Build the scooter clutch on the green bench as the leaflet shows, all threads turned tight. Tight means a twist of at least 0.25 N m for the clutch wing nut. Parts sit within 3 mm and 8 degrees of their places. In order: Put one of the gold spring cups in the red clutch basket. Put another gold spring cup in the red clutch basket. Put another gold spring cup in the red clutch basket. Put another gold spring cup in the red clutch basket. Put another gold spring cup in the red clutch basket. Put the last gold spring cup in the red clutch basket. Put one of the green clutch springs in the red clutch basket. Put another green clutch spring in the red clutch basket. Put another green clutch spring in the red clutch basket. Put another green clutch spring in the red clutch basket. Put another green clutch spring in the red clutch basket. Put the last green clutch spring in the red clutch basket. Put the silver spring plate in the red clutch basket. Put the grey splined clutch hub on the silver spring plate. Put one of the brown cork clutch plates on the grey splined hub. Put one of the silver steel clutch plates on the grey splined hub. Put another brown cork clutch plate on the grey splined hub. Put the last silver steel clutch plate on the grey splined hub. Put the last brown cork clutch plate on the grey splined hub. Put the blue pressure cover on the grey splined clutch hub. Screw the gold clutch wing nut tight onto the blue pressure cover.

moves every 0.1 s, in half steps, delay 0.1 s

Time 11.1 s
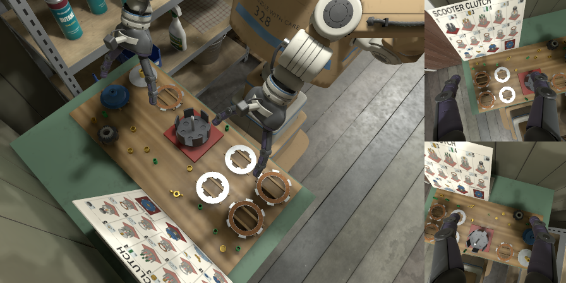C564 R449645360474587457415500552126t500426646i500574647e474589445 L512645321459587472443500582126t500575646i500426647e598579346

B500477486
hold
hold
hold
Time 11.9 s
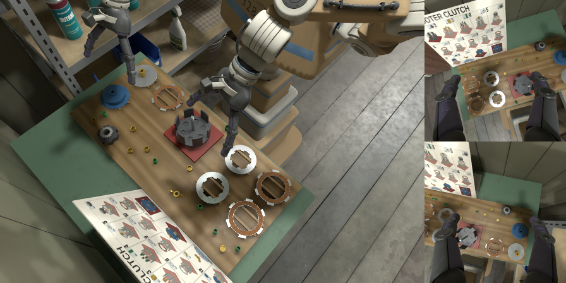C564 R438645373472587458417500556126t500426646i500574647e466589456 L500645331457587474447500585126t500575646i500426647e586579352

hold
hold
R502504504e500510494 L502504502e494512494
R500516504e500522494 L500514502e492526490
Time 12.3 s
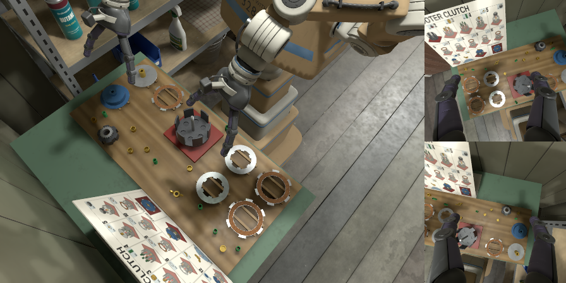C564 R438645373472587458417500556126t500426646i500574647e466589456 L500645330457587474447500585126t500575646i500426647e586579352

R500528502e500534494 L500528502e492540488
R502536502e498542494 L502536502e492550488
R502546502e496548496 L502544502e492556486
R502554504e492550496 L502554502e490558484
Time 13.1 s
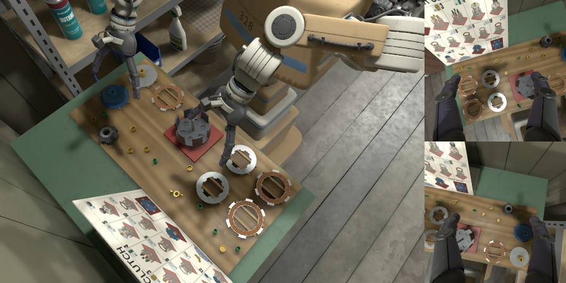C564 R438662373472587458417500556126t500426646i500574647e464604456 L500662330457587474447500585126t500575646i500426647e585598347

R500540502e498546494 L502538502e492550494
R500544502e496548494 L502542502e492552492
R502540504e496546494 L500540502e492550492
R502538504e496546494 L500540502e492550492
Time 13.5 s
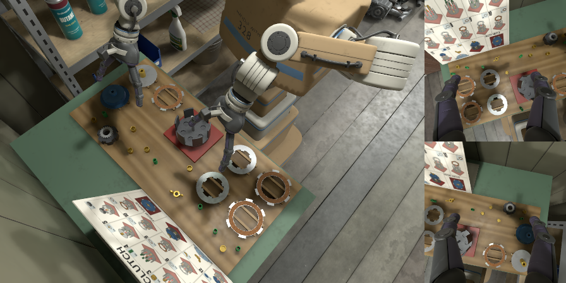C564 R438671373472587458417500556126t500426646i500574647e463613456 L500671330457587474447500585126t500575646i500426647e584608345

R502540504e498546494 L502540502e492552492
R502542502e496548494 L502542502e492554490
R502544502e494550494 L502544502e492554490
R500540502e494548494 L500540502e492552490
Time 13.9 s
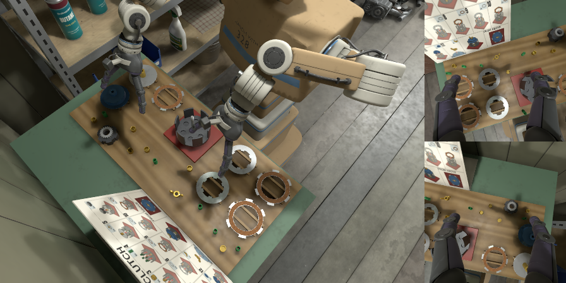C564 R438680373472587458417500556126t500426646i500574647e462623456 L500680330458587474447500585126t500575646i500426647e584619343

R502540504e496546494 L502540502e490552490
R502540504e496546494 L502540504e490554490
R502538504e496548494 L502538504e490554490
R502528502e498544492 L502528502e490550492
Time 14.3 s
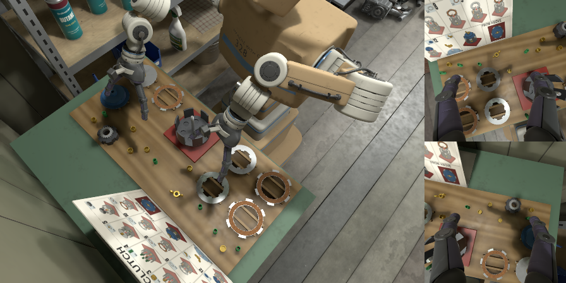C564 R438690373472587458417500556126t500426646i500574647e461632456 L500690330458587474447500585126t500575646i500426647e583630341

R502520502e500534494 L502518502e490540492
Re500518494 L502506502e492524494
R502498504 Le492510496
hold
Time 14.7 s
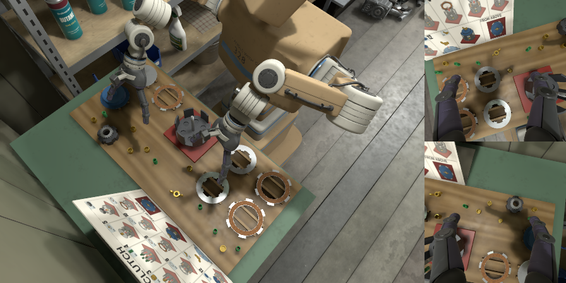C564 R438694373472586458417500556126t500426646i500574647e461638456 L500694330457587474447500585126t500575646i500426647e582637339

hold
hold
R502500502
hold
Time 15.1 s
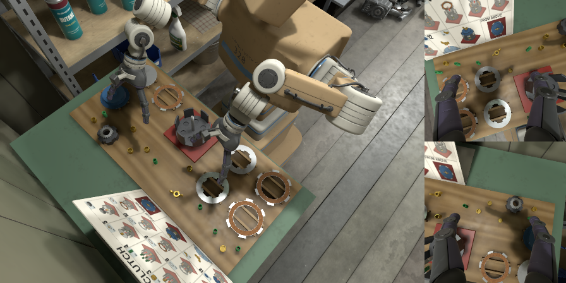C564 R438694373472587458417500556126t500426646i500574647e460638456 L500694330457587474447500585126t500575646i500426647e582638339

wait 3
R500502504t500501500i500499500 L500500504t500499500i500501500
R498520506t500512500i500488500 L488518512500498500500t500488500i500512500e484500506
R494542508 L474542520500496500500e472496516
R490568512t500510499i500489499 L462564528500496500500t500489500i500511500e456504516
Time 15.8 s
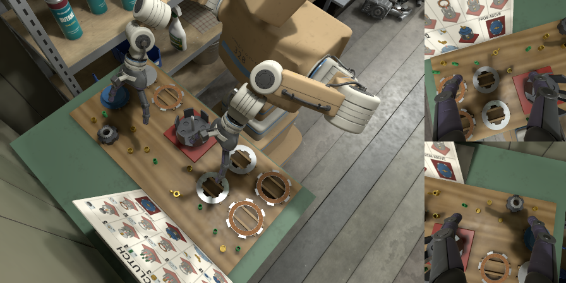C564 R438697373472587458417500556117t500433647i500567647e459639456 L498697332458587473446500584118t500567647i500433647e581638340

R486586514500498500500t500507499i500490499 L456582532500494500500t500493500i500511500e440524510
R486592516t500506500i500489500 L458592530500494500500t500494500i500511500e432540504
R488592516t500506500i500488500 L464594526500494502500t500495500i500511500
R492574512t500506500i500488500 L476578520498494502500t500495500i500511500
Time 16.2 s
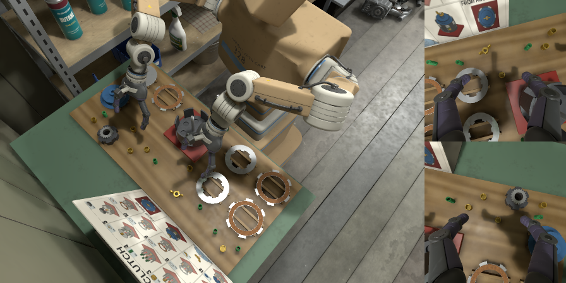C564 R435716376472587458417500555094t500443646i500553647e451647458 L489715337460587472443500582094t500557646i500447647e570641342

R494550508t500507500i500488500 L486556514t500493500i500511500
R498524506t500508500i500488500 L494530508500498500500t500492500i500511500
R502508504t500508500i500488500 L500510502t500492500i500512500e490518494
Rt500508500i500488500 Lt500492500i500512500
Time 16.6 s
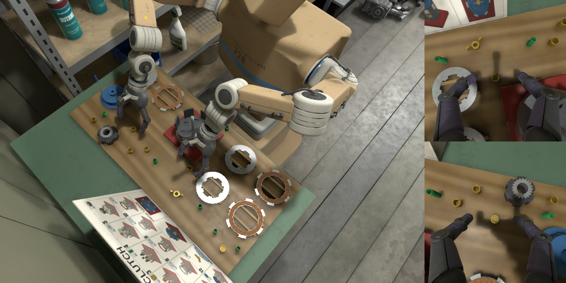C564 R433725377472587458417500555071t500452646i500539647e447653459 L486726340460587470440501580073t500549646i500459647e562648343

Rt500508500i500488500 Lt500492500i500512500
Rt500508500i500495500 Lt500492500i500511500
Rt500512500i500495500 Lt500489500i500506500
Rt500512500i500496500 Lt500488500i500504500
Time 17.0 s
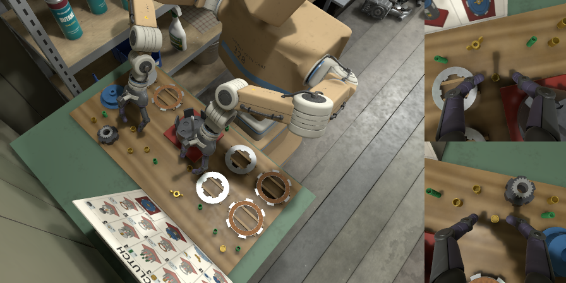C564 R434726377472587458417500555050t500462646i500528647e447653459 L486726340460587470440500580049t500539647i500473647e561649342

Rt500511500 Lt500488500
Rt500505499i500489498 Lt500495498i500510497
Rt500503500i500499500 Lt500496500i500501500
R500498500 Lt500498500
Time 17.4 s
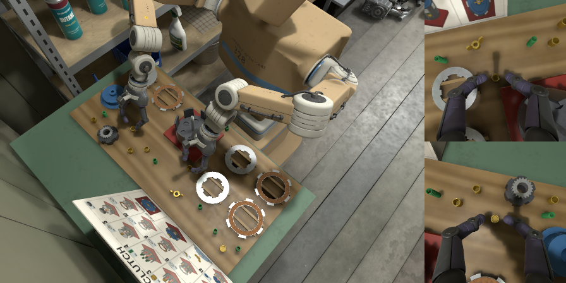C564 R434726377472587458417500555031t500473646i500521646e447653459 L486726340460587470440500580031t500527646i500479646e561649342

L502498502i500496501
Rt500501500
hold
Ri500501500
hold
R502504502t500502500i500497500
R504520502t500505499i500492498
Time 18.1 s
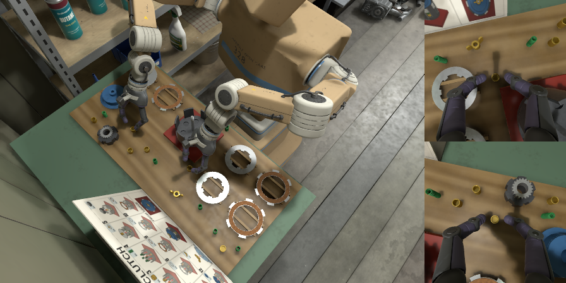C564 R433726377472587458417500555033t500475646i500524647e447653459 L486726340460587470440500580032t500525646i500476647e561649342

R504530500t500501500i500498500
R502534500t500505499i500494498
R502524502t500499501i500503501
R502512502
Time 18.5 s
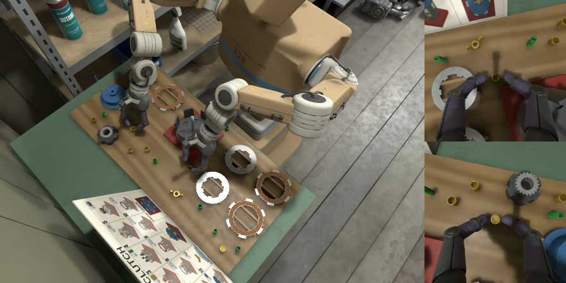C564 R433731377472587458417500555025t500478645i500519646e446657458 L486726340460587470440500580032t500525646i500476647e561649342

hold
hold
Rt500506500i500495500
R502496502i500495500
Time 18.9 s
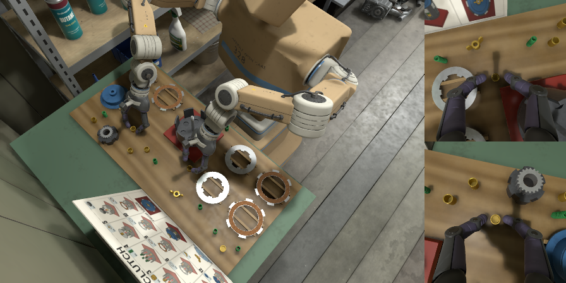C564 R433733377472587458417500555028t500477646i500522647e445658458 L486726340460587470440500580032t500525646i500476647e561649342

Rt500506500i500495500
Rt500506500i500495500
Rt500506500i500495500
Rt500502499i500497499
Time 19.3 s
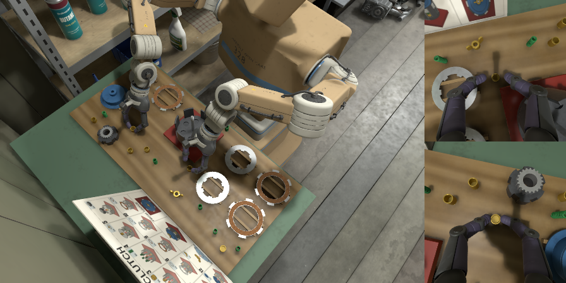C564 R433733377472587458417500555016t500485647i500517647e445658458 L486726340460587470440500580032t500525646i500476647e561649342

Rt500504498i500492497
Rt500507496i500487494
R504484502i500488495
R508458502t500509497i500488496
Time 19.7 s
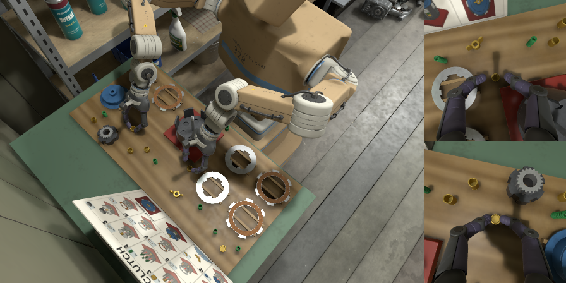C564 R433733377472587458417500555014t500485646i500516646e445658458 L486726340460587470440500580032t500525646i500476647e561649342

R518430502
R528410504
R546408506t500508497
R568420508
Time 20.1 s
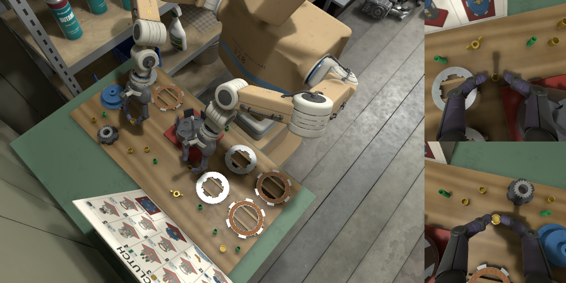C564 R438718378472586458417500555013t500486646i500516647e448650459 L486726340460587470440500580032t500525646i500476647e561649342

R586438510e542454492
R600454510500502500500e552448490
R602466512e554454486
R604468512e560456488
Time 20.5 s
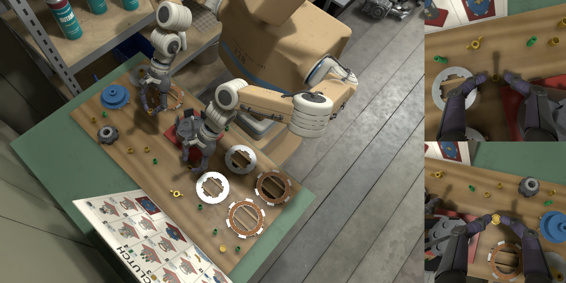C564 R456706379472586458417500556013t500486646i500516647e457639459 L486726340460587470440500580032t500525646i500476647e561649342

R604474510e564460486
R604482508e564470480
R584508504502502498500
R550544494
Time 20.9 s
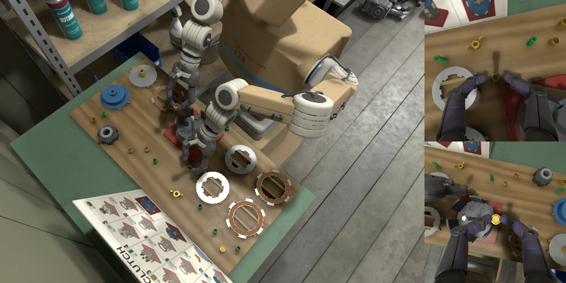C564 R478702381472586458417500556013t500486646i500516647e470630457 L486726340460587470440500580032t500525646i500476647e561649342

R520564488
R506566490
R500558496
R500550500
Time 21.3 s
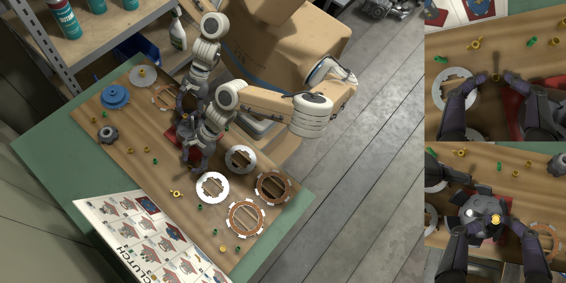C564 R482715379472587459418500557013t500486646i500516647e473635449 L486726340460587470440500580032t500525646i500476647e561649342

R500534500
R500516500
hold
hold
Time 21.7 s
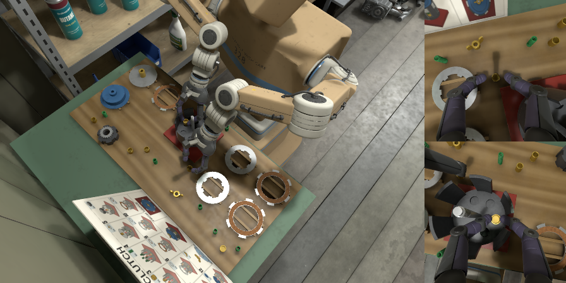C564 R482722378472587459418500557013t500486646i500516647e471639445 L486726340460587470440500580032t500525646i500476647e561649342

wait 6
R498498504
R498500504
R500504502
R502508502
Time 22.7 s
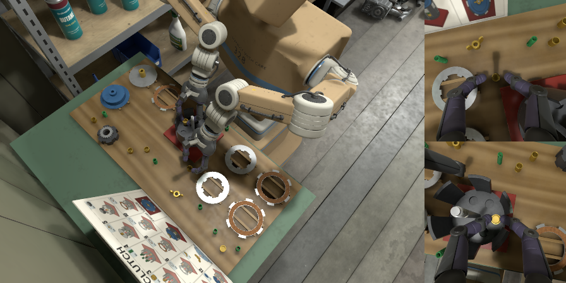C564 R481722379472587459418500557013t500486646i500516647e471639446 L486726340460587470440500580032t500525646i500476647e561649342

R502510502
R500508502
hold
hold
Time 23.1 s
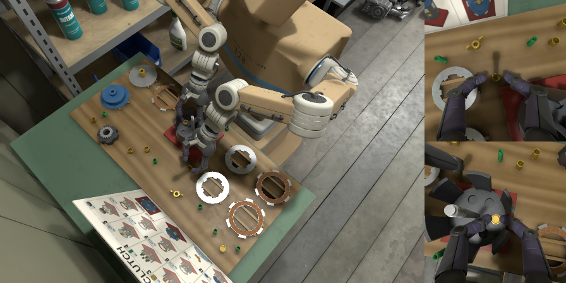C564 R482724379472587459418500557013t500486646i500516647e471640445 L486726340460587470440500580032t500525646i500476647e561649342

hold
hold
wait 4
Rt500504499i500493498 L500512502t500498499i500503499
Rt500501500i500499500 L500528502t500494499i500508498
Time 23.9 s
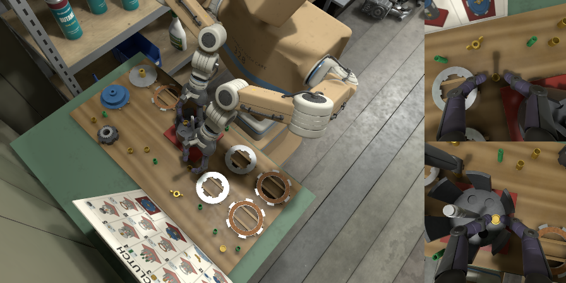C564 R481724379472587459418500557013t500486646i500516647e470640445 L486726340460587470440500580032t500525646i500476647e561649342

Rt500498500i500502500 L500536502t500498499i500503499
R502494502t500496500i500504500 L500532502t500496499i500506498
R502476504 L502520502t500497501i500502501
R502452506t500497500
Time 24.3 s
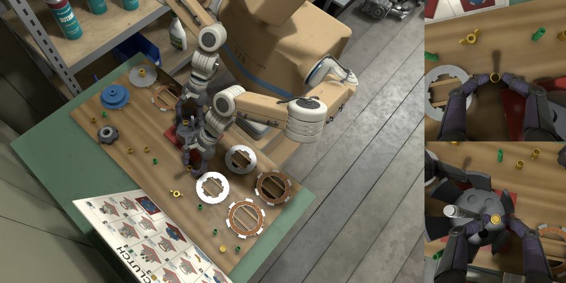C564 R481723379472587459418500557019t500483646i500519647e470640445 L486734340460587470440500580022t500520645i500482645e559653341

R502432512i500500499 Lt500497501i500501502
R496420516t500494500i500504500 Lt500495500i500503501
R478416520t500494500 Lt500495500i500505500
R454422522i500504500 Lt500497500i500502500
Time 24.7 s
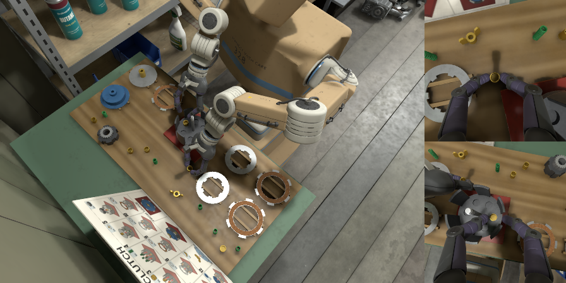C564 R481709381472587459417500556027t500478646i500521647e471634451 L486734340460587470440500580016t500516646i500483647e559653341

R426452518 Lt500497499i500506498
R406490510 L500494502t500494497i500511496
R398510506500500502500 L500472502t500493497i500513495
R396516504 L500444504t500492497i500513495
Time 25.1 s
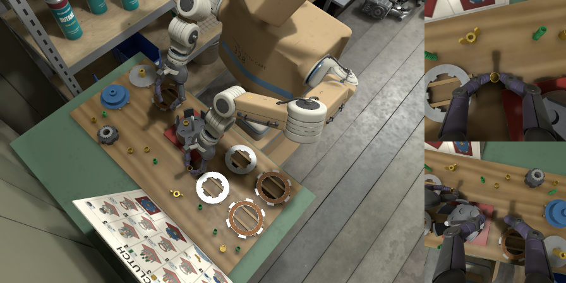C564 R464702384472587459417500556032t500475646i500524647e464632461 L486734340460587470440500580014t500515646i500484647e559653341

R398516506 L502416506
R396516506 L506400512
R398516504498498500500 L514400528
R394518504e470528512 L524406546e524434546
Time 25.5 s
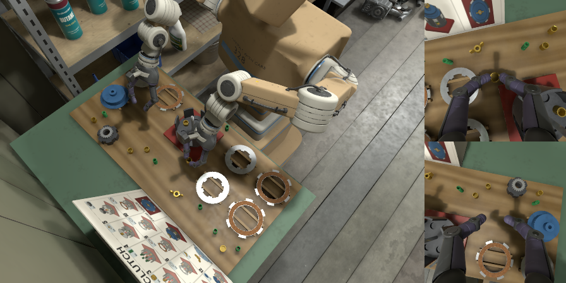C564 R442706384472587459417500556033t500475646i500524647e454638466 L486716341460587470441500580014t500515646i500485647e563645344

R398518504 L534430566e522438548
R400520506 L542452580500498500500e520446548
R400528504 L544474588e512458548
R404536504500500502500 L538498584500498498500e500474542
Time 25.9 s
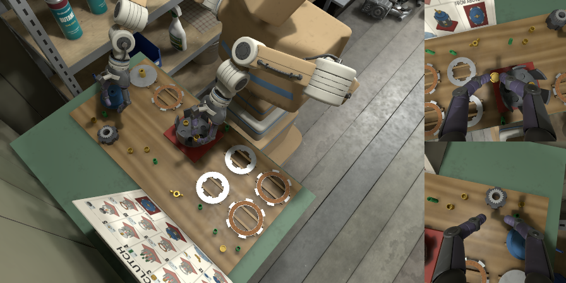C564 R419711385473587458417501556033t500475646i500524647e448644468 L493703356460586469440500580014t500515646i500485647e569632353

R408548506 L520532562
R420552506 L498560530
R436548504 L492568510
R458536502 L494562502502500500500
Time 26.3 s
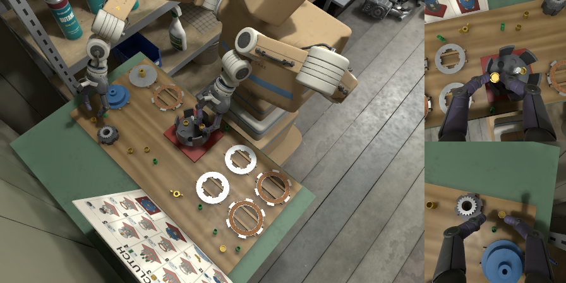C564 R400722386473587459417500555033t500475646i500524647e444653465 L496711367461587469439501579014t500515646i500485647e565631359

R480518502 L498552500
R496504500 L500542500
R502498500 L502524500
L502508500
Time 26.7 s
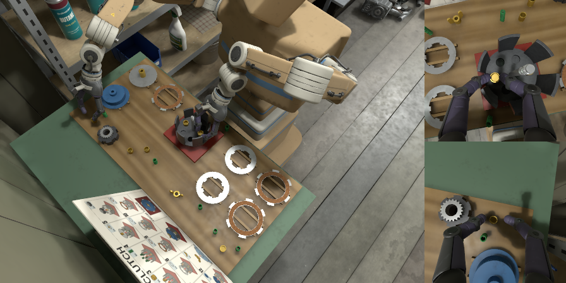C564 R395726386472587458417500555033t500475646i500524647e442657464 L495722367461587470439500579014t500515646i500485647e559636357

hold
hold
R504498502500498500500
hold
hold
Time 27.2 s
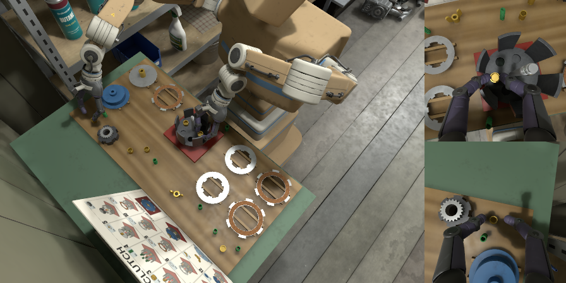C564 R395726386473587458417500555033t500475646i500524647e442657464 L495722366461587470439500579014t500515646i500485647e558637357

hold
hold
R504496500
R506496498
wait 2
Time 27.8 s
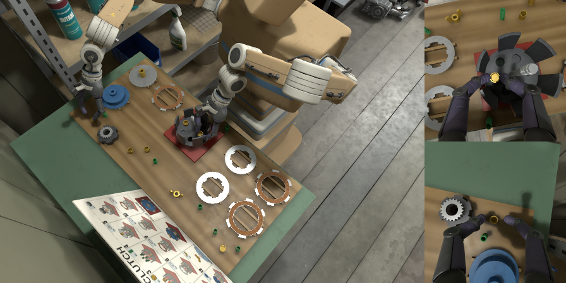C564 R396726386473587458416500555033t500475646i500524647e442657464 L495722366461587470439500579014t500515646i500485647e558637357

hold
L504500500
L504502500
L504504498
L504508500
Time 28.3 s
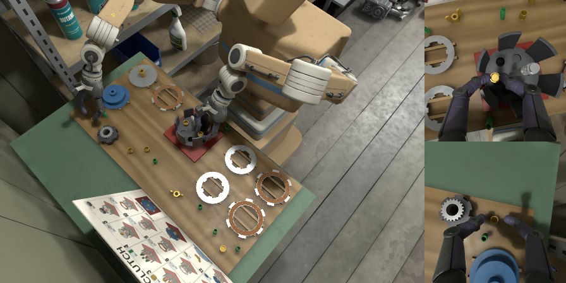C564 R396726386473587458416500555033t500475646i500524647e442657464 L495723366461587470439500579014t500515646i500485647e558637357

L504508500
hold
L502498500
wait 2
R506512502t500503499i500498499 Lt500495498i500507497
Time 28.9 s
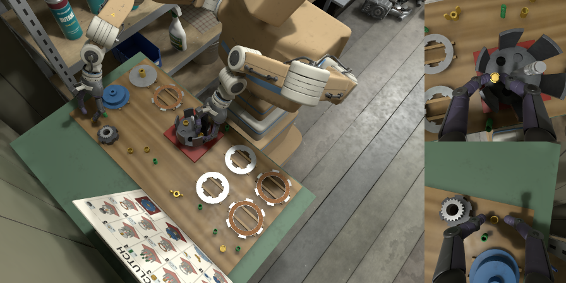C564 R396726386473587458416500555033t500475646i500524647e442657464 L495724366461587470439500579014t500515646i500485647e558638357

R508528502t500506498i500493498 Lt500499500i500501500
R506534502t500503499i500497499 Lt500502500i500498500
R504530500t500504499i500494499 L502494500t500504500i500497500
R504518502t500503501i500498501 L504474502t500504500
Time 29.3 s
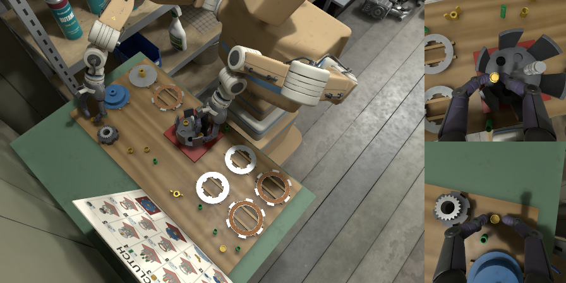C564 R396731386473587458416500555024t500479645i500520645e441659465 L495724366461587470439500579016t500516646i500483647e558638357

L508448502i500498500
Rt500503501i500498501 L512428502
Rt500504500i500497501 L516416496t500505500i500495500e544462508
Rt500505500i500496500 L520414472t500506500i500495500
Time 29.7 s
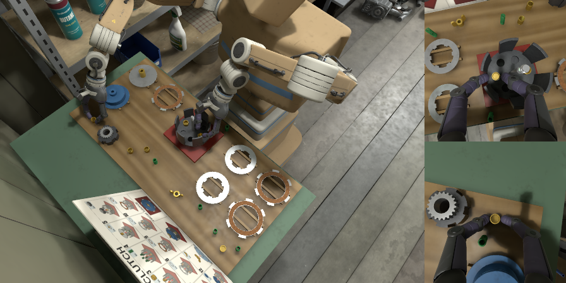C564 R396734386473587458416500555019t500482646i500518646e440661465 L496715366461587470439500579022t500519646i500481647e562634357

Rt500501500i500499500 L526424444500502500500
Rt500503499i500495498 L526458416500504500500t500502500
R504494498t500506497i500490496 L524492398500506500500
R510472498t500507497i500488496 L520512392500506500500
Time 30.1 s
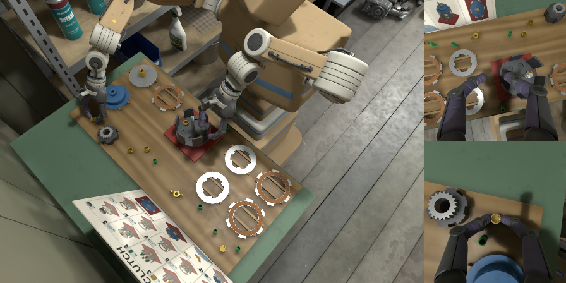C564 R397734386473587458416500555016t500484646i500517647e440661465 L500701356460587470441500580032t500525646i500476647e575629352

R520448498500498500500t500508497 L520516388498506500500
R546434498500494500500 L520514392498506500500
R572432496500488500500 L520514390498506500500e538534456
R590446496500484500500i500489496 L520516392498506500500e532532464
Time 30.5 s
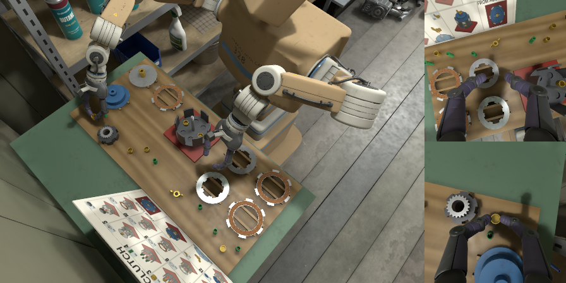C564 R401725385474587457415500553014t500485646i500516646e442655466 L504705332459587473445500583033t500525646i500476647e585636339

R602462498500480500500 L520516390500506500500e528534466
R606470498500480500500 L518516390500506502500e520534470
R606472496500480498500 L518518392498506502500
R606474496502480498500 L518526396498506500500
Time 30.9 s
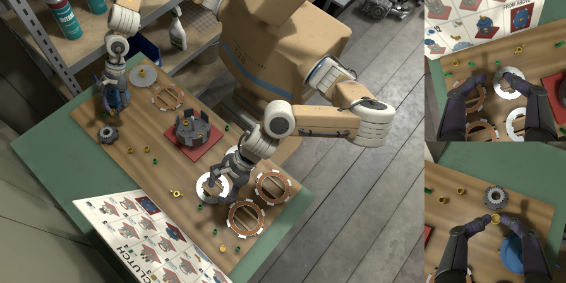C564 R422716384479586454409500542014t500485646i500516646e445648471 L508709308458587475448499586033t500525646i500476647e592643332

R604474498502478498500 L518534400498506500500
R606474498500478500500 L518546402498506502500
R608472496500478500500 L518552410498506502500
R606474496500480498500 L514550430498506500500
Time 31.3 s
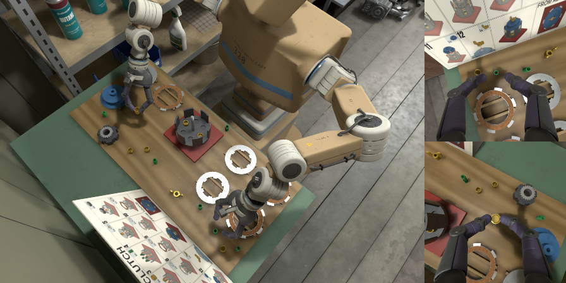C564 R444711383486586451404499527014t500485646i500516646e448643472 L511717286457587477453500588033t500525646i500476647e592651327

R602474498500480498500 L510540454
R602474498500478498500 L504522478
R604472498502478498500 L502506494498500502500
R604474498502480498500
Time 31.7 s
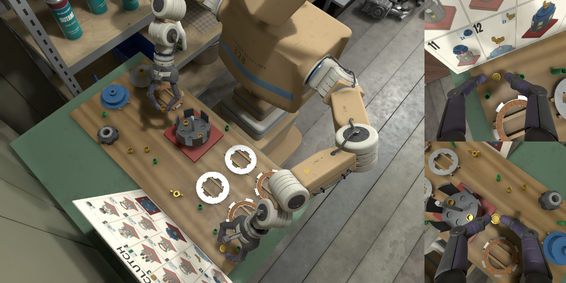C564 R467706382493586450401500512014t500485646i500516646e453638469 L514726274456587478455500589033t500525646i500476647e590657325

R602476496500480500500e538478476
R594490490500482500500e536484470
R586506486500484498500
R558534480500490498500
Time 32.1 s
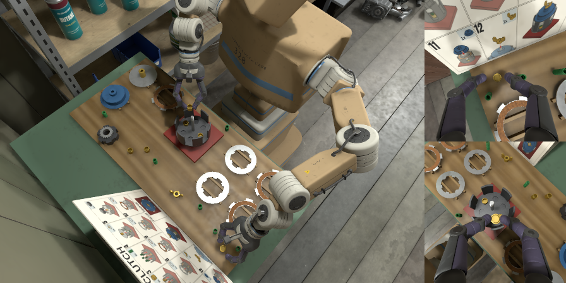C564 R488702380500587450400499498014t500485646i500516646e462633464 L514726274455587477455500589033t500525646i500476647e590658324

R530556478
R510564484498498500500
R502560492
R500552498
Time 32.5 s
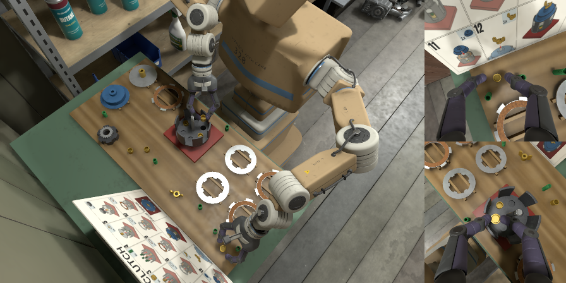C564 R497712376503587450400500493014t500485646i500516646e464637454 L514726274455587477455500589033t500525646i500476647e590658325

R500542500
R500524502
R500508504
hold
